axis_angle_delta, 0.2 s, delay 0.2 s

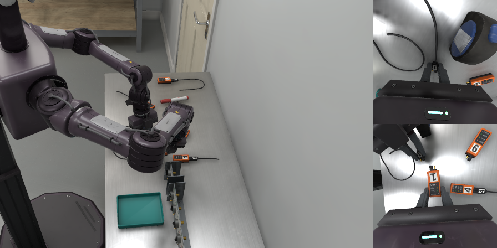R 423 -291 65, -1 32 -95, 91 -39 -14, 29. L 423 -170 25, -1 -27 -96, 100 -4 0, 17. Base. Camera -180 -1011 1182, 49 50 -71, 78 -62 10

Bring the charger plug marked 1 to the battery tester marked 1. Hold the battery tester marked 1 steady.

right position: -0.4 0.9 -1.3; rotation: 0.17 -0.42 0.89 17.1; gripper: 0.0
left position: 0.0 0.0 0.0; rotation: -0.66 -0.74 -0.16 0.1; gripper: 0.0
base: 0.0 0.0 0.0
